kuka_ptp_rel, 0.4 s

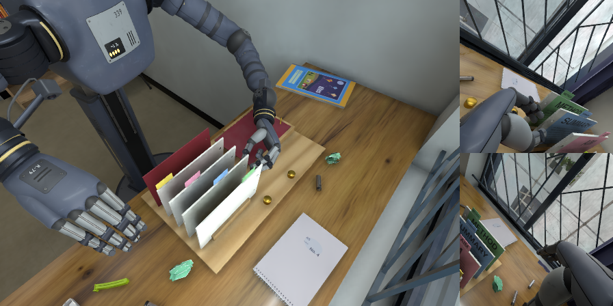R joints 83 94 -68 128 -105 61 -146, 460 -370 265, 18 1 -98, 98 8 18, 96, tips 15 -12 123, 21 106 124, 4 106 125, -13 107 122, -28 104 102. L joints 45 30 -64 88 107 -19 30, 555 -64 107, -22 -95 -21, -97 21 8, 16, tips 15 -31 124, 24 -62 125, 7 -62 125, -10 -40 66, -21 -39 60. Torso joints 706. Camera 714 -415 630, -33 53 -78, 87 50 -3

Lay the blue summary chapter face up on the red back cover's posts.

R: PTP_REL {A1 0.03, A2 -0.07, A3 0.06, A4 0.01, A5 0.00, A6 0.12, A7 0.05}
L: PTP_REL {A1 -0.01, A2 -1.46, A3 -0.34, A4 -0.88, A5 -0.49, A6 0.06, A7 -0.06}
L: GRIP(2.7)
L: SET_thumb({thumb_x -0.6, thumb_y -6.4, thumb_z -0.1})
L: SET_index({index_x 0.4, index_y 7.5, index_z -0.4})
L: SET_middle({middle_x 0.0, middle_y 8.5, middle_z 0.1})
